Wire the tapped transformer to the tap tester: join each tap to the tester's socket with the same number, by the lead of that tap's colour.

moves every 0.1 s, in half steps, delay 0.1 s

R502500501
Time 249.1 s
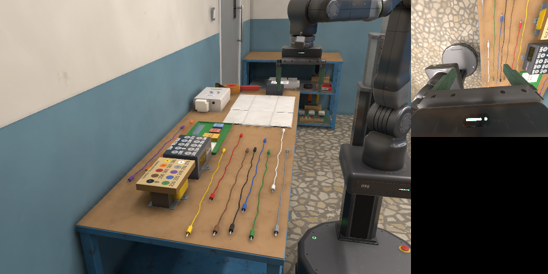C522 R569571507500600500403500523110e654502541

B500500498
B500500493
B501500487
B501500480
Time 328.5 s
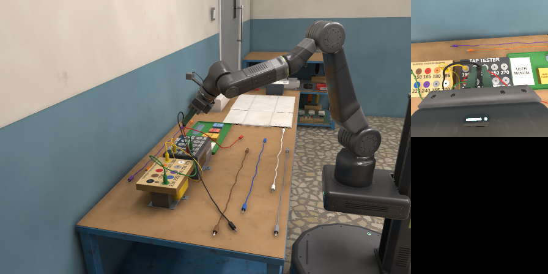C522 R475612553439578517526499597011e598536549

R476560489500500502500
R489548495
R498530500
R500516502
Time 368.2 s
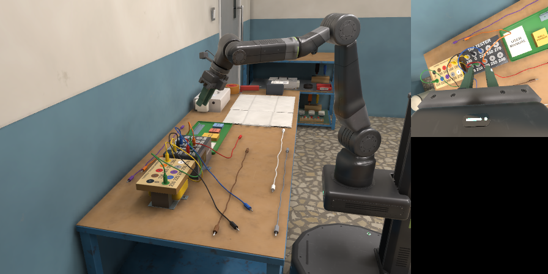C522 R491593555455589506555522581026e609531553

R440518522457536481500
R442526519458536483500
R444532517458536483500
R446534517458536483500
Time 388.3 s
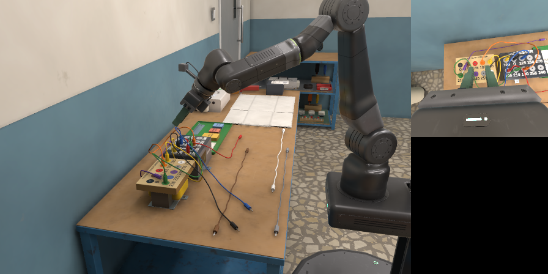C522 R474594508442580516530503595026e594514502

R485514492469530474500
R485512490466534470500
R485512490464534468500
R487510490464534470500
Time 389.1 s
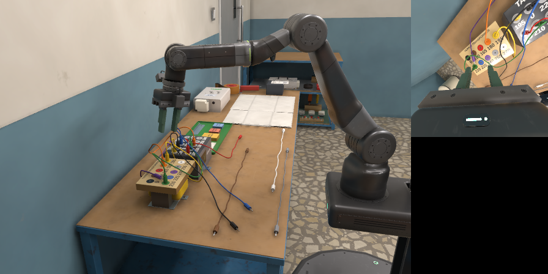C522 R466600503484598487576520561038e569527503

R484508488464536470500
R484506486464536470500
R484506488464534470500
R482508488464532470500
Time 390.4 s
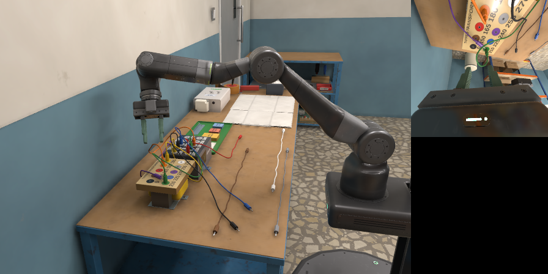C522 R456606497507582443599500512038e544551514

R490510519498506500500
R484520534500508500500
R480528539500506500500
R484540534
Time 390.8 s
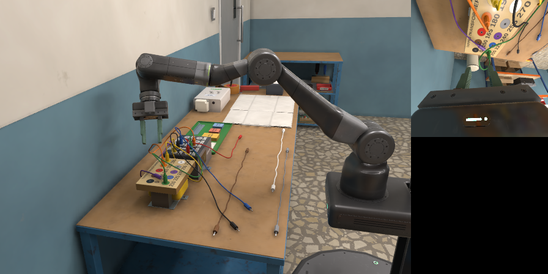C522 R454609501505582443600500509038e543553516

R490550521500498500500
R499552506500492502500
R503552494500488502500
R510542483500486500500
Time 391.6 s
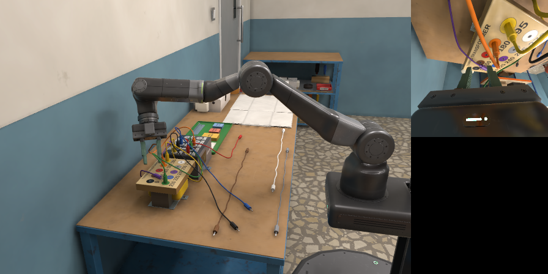C522 R453627501512582443598500521035e537562516

R513510472500492500500
R513508474500494500500
R511508476500496500500
R510512481500496500500
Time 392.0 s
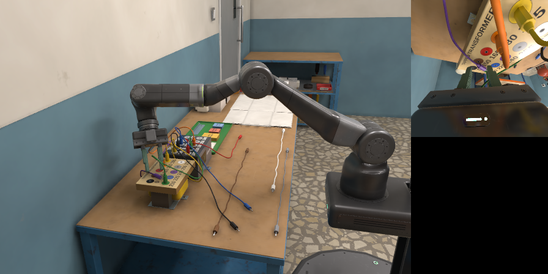C522 R456630495516582444596500527035e537562512

R507514487
R503512494
R502508498
hold
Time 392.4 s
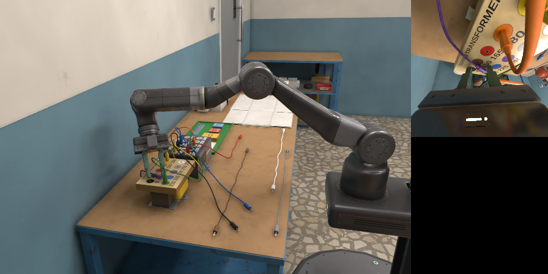C522 R457633491517582445596500529035e537562510

hold
R504502500500500500465
hold
hold
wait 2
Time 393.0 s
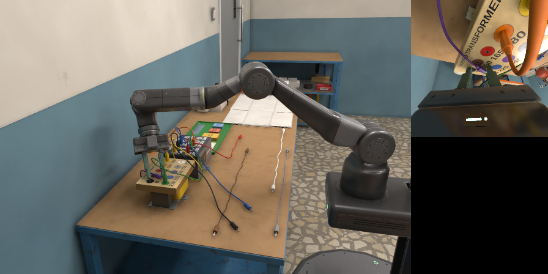C522 R457633491517582445596500529035e537562510

hold
hold
hold
hold
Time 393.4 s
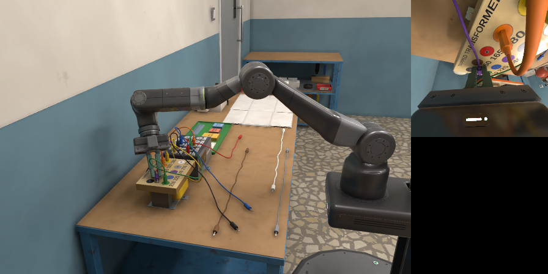C522 R457633491517582445596500529011e537562510

hold
hold
hold
hold
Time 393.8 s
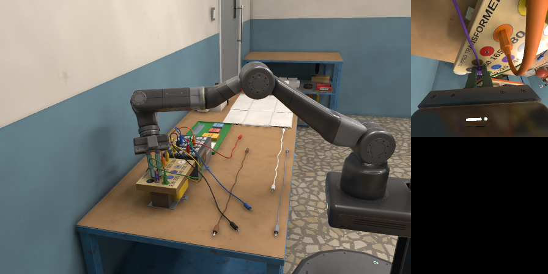C522 R457633491517582445596500529011e537562510

R499500506
R496494515500502500500
R489488527500506500500
R486480538500510500500
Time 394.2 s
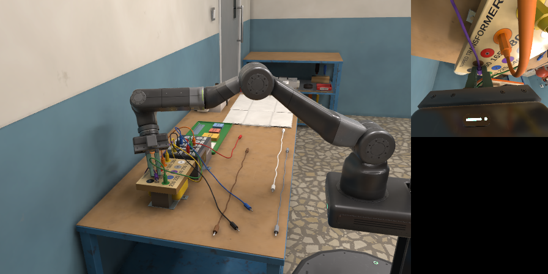C522 R456633493516582445596500528011e537562511

R482474549500516502500
R480470553500520502500
R481456547500524500500
R486442538500530500500
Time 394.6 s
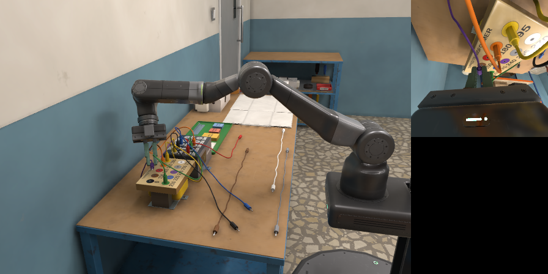C522 R452627503509582443599500516011e537563516

R493428529500536500500
R500422520500542500500
R509424509500546500500
R516428502502546502500
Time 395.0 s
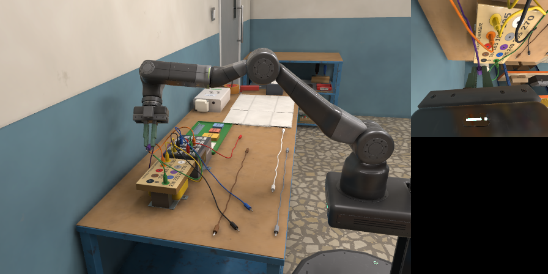C522 R450612509493582443599500487011e543553520

R518434500509534505500
R518444500515516508500
R518460500526494513500
R518472500534476518500
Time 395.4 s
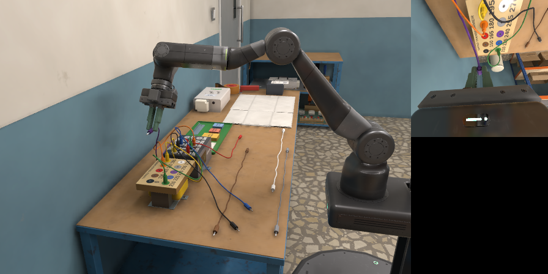C522 R454599509478585452595506468011e556538517

R518480498541468519500
R520486500543466521500
R520490500543464521500
R522492499543464519500
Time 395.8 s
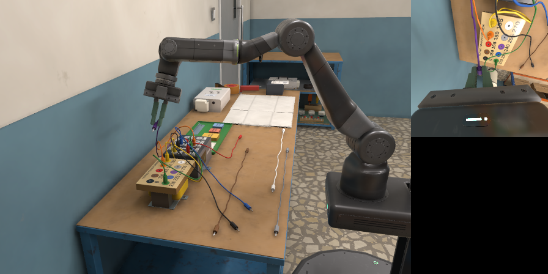C522 R457596509474592470597524492011e563531510

R522494499541466519500
R522496499541466521500
R522498497541466521500
R522500495543466521500
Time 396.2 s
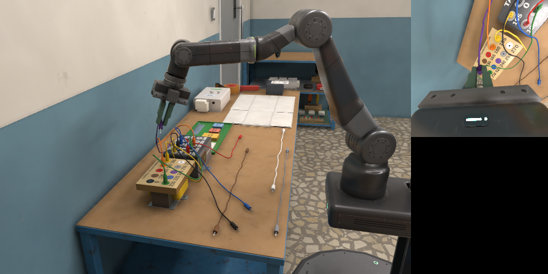C522 R462595508464593494588536531011e573524505

R520502498543466519500
R520504498541466519500
R518506498541466521500
R518508498541466521500
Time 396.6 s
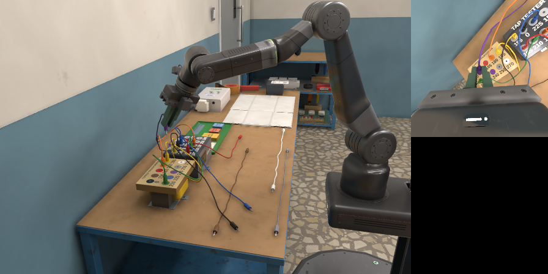C522 R466596508449586511570533563011e582519502

R516510498541466521500
R512510497541466521500
R510512497539468520500
R508512497536470518500
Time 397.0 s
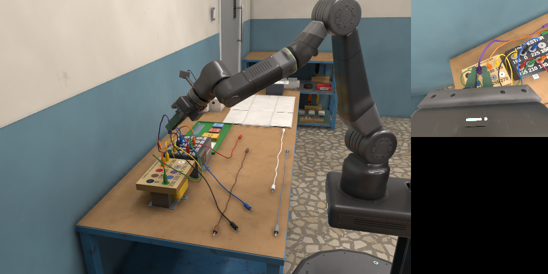C522 R468598507433571521547519586011e589516501

R508516499532474516500
R508524497526478513500
R507530495517482508500
R506528497509490505500
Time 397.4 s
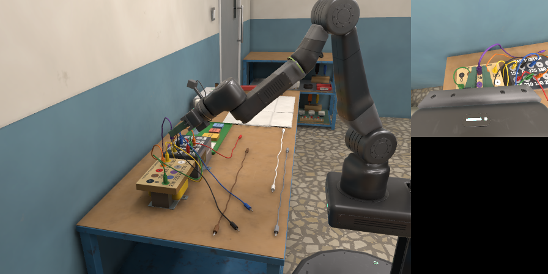C522 R470603506422559522529503596011e589516503

R504520500504496503500
hold
R502500500
hold
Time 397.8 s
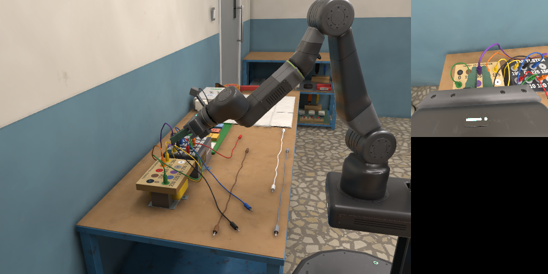C522 R470607506421557521526500597011e586517505

hold
R502504500
R502512498
R502526496502500498500
R499534494
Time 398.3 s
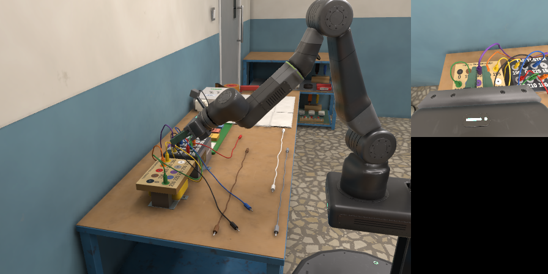C522 R470609505421557522526500596011e585518505

R499540492
R501542492502498498500
R501542492
R501538492
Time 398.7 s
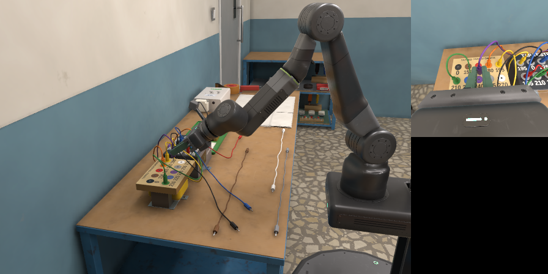C522 R470618503422558522526498597011e580520505

R502528496
R502518498502500500500
R502508498
hold
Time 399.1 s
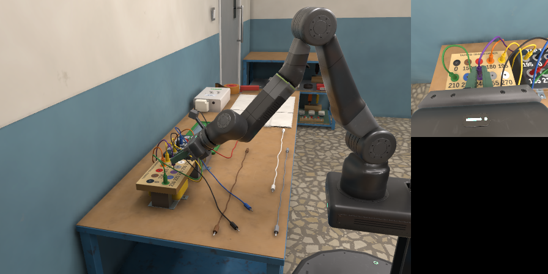C522 R469624502422558522526497597011e575523504

hold
hold
R502502500
R502506500498500500500
R502510500
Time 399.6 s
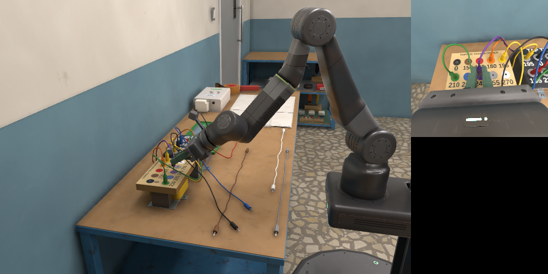C522 R469625502422558522526497597011e575523504

R502512500
R502512500
R504512500
hold
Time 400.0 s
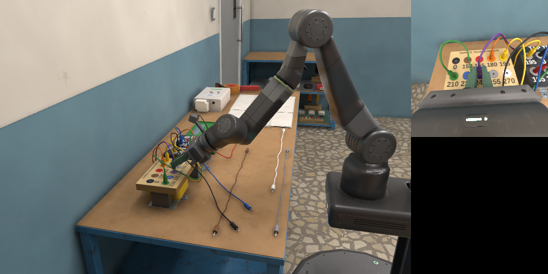C522 R469627502422558522526498597011e573524504

R502504500
hold
hold
R502514500
R504524502
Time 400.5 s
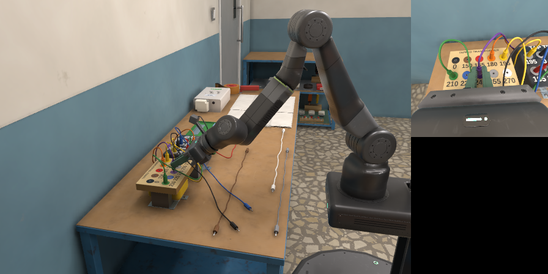C522 R469628502421558522526498597011e572525504

R504530502
R502534502
R502532500
R504522500
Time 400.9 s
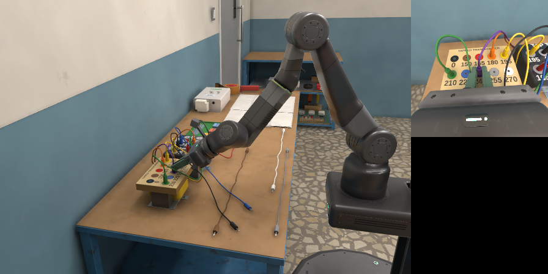C522 R469630502420556522526498597011e570526505

R502510500
R502496500
R504494502
R504492502
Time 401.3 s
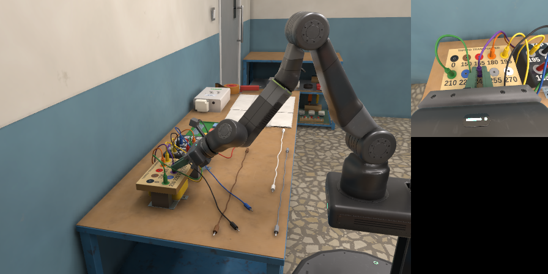C522 R469630502422558522526498597011e571526505

hold
hold
R504496500
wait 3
R502498500
hold
hold
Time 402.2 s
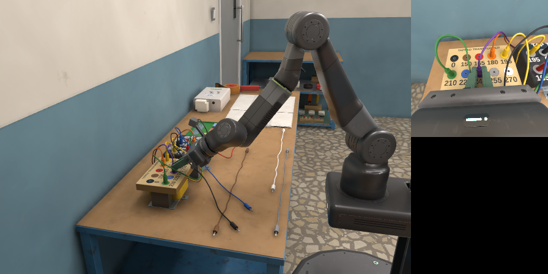C522 R469630502422558522526498597011e571526505

hold
R502498500500500500515
hold
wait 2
R502498502
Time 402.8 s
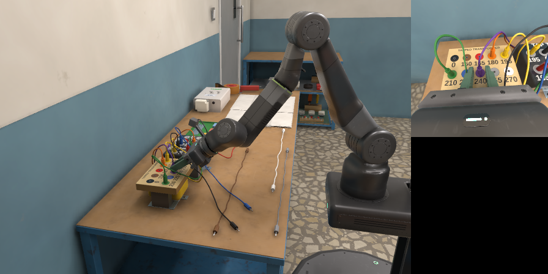C522 R469630502422558522526498597026e571526504

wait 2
R504496500
R514488498
R528476495
R549462488
R565454486
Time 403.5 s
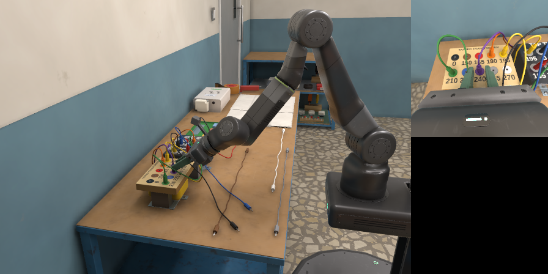C522 R472628502422559522526498597026e574524504

R582454492503498496500
R591462503505494489497
R593476517510488481500
R588490530517482472500
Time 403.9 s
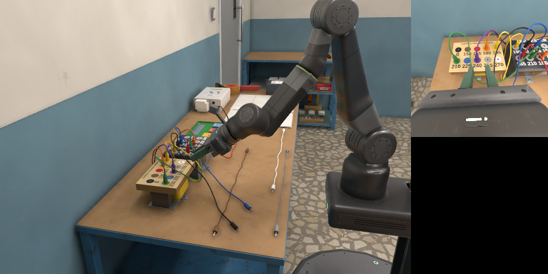C522 R489619500424561521523495597026e591515504

R577498535520480467500
R565504536520480467500
R561508537520480465500
R563510541522480463500
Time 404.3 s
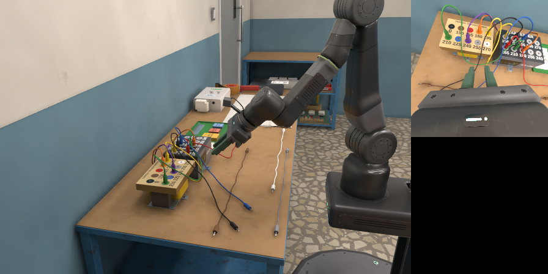C522 R505618507435573520506479598023e606510505

R566512544523478461500
R570512548523474457500
R573512552525474455500
R573514556527474454500
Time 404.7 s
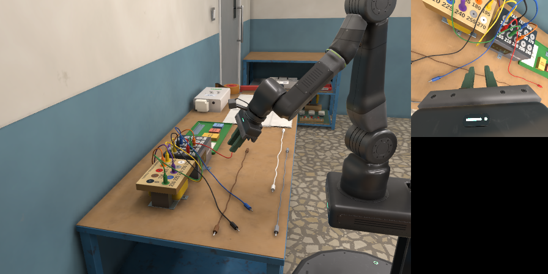C522 R519620516454586523482465592023e614509506

R574514560527472454500
R572514562527472454500
R570514562527474454500
R570514562527474454500
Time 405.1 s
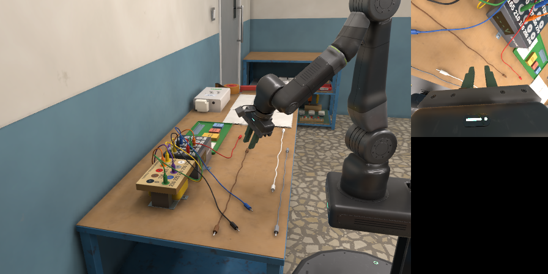C522 R535623528478592533451460578023e616508508

R568514562527472454500
R566514565527472454500
R566516565527474456500
R564516565525474457500
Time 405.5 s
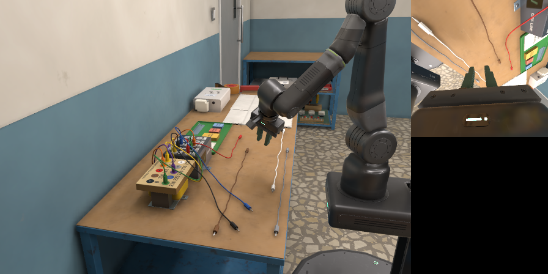C522 R548626540497589546428466560023e613509508

R562518565525474457500
R562520565525474459500
R562524567523476461500
R561532571518480468500
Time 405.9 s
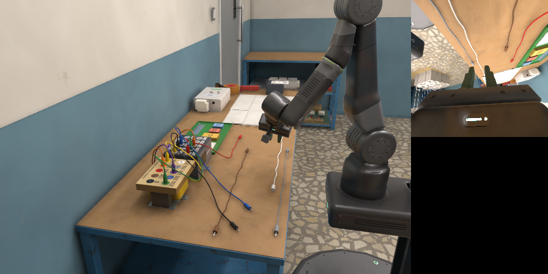C522 R564630556515575565408487536023e604511509

R557538572513486478500
R548542563507492489500
R536544550
R524536533
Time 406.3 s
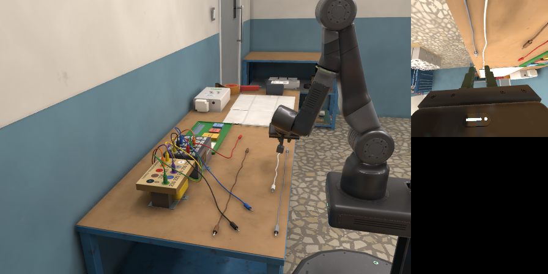C522 R576638570519565574403500525023e592515517

R513522521
R505510507
R502502502
hold
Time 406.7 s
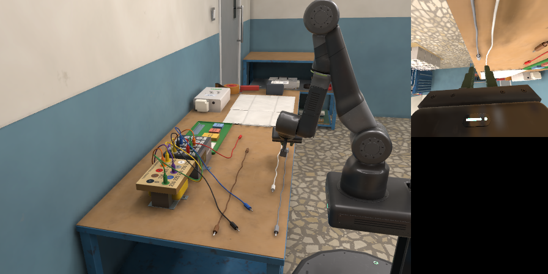C522 R579644576519565574403500525023e586518525

hold
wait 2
R500500498
hold
hold
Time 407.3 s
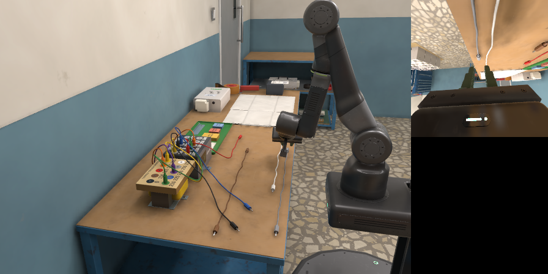C522 R579644576519565574403500525023e586518525

R500500500
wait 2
R505506511
R509512527
R513526543500502500500
R516536548
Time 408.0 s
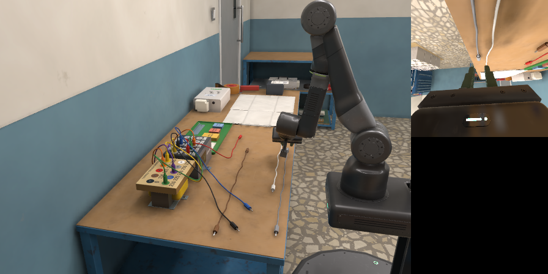C522 R580645578519565574403500525023e585519528

R513544541500502500500
R509542527
R504532514
R503520506
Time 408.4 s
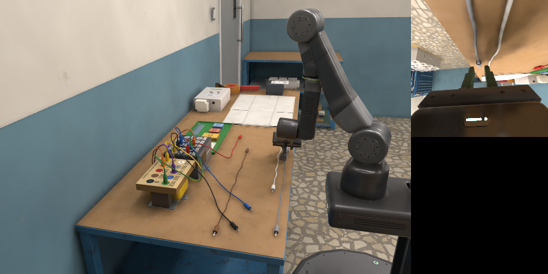C522 R582654587521565574404501527023e579526543

R502510500
hold
R500502498500500500477
hold
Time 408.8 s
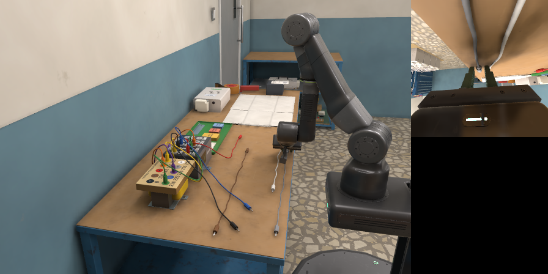C522 R583657588520564574404500526023e577529546

hold
hold
hold
R500504500
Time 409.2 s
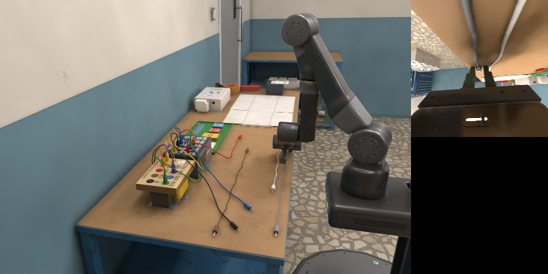C522 R583657588520564574404500526011e576529546

hold
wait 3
R496484500
R490462501
R478430501
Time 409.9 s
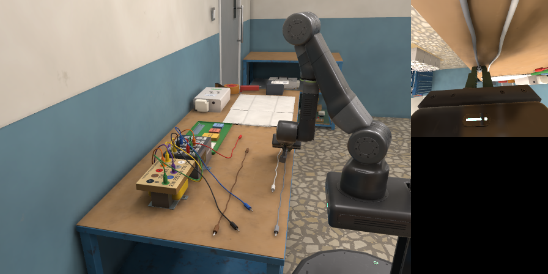C522 R582654588520564574404500526011e578528545

R466406498
R449394494500502502500
R439398491498504504500
R430412486491510511500
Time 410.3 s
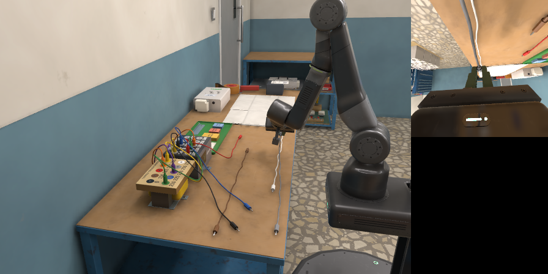C522 R573635587520565573404499527011e593516528

R428426485482516520500
R427440481476522531500
R431452480470528536500
R429458478468530538500
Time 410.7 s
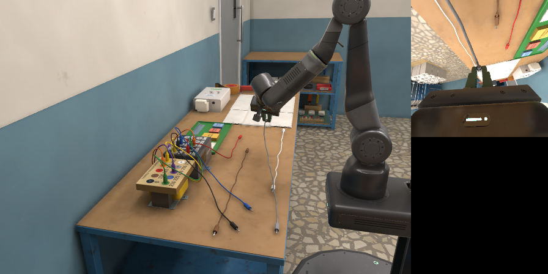C522 R559621584517576563408489538011e605511519

R425462479469530540500
R423466477469530540500
R423468477467530540500
R418472476467530540500
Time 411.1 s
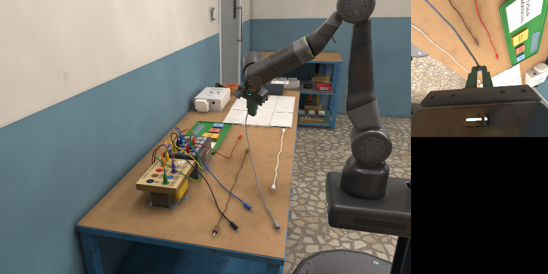C522 R541612579502593538427475564011e608510518

R416474476469530540500
R415480476469530540500
R413484476469530540500
R411490477469530540500
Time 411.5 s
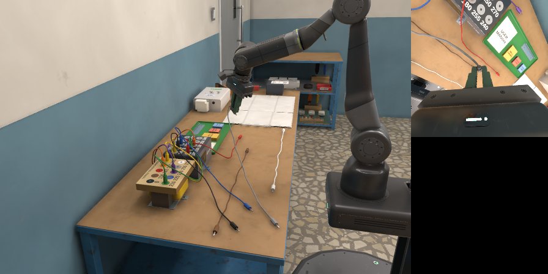C522 R522607574479596517452475584011e606511520

R411494477469528540500
R415504476467528540500
R417514478469530540500
R423530481472528536500
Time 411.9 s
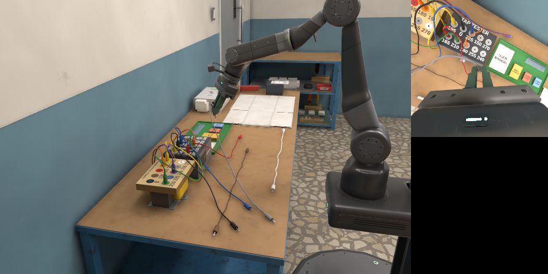C522 R502606569454589502478487597011e600512522

R431544482476522531500
R448558486483514522500
R467564492491508511500
R483558494
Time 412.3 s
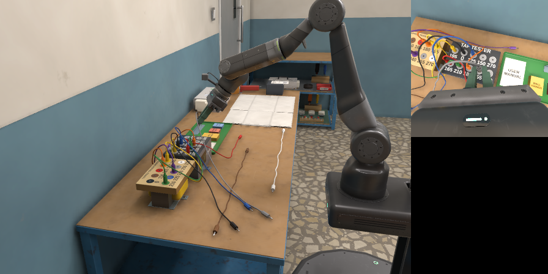C522 R489616566437578497494499600011e591516526

R494546497
R500530498
R504516500
R504506500
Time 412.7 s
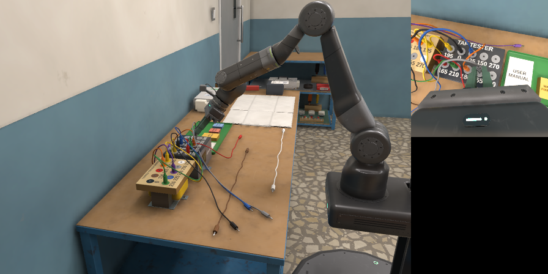C522 R487625565437577497494500600011e584520529

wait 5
R502498498
hold
hold
hold
R502500498498500502500
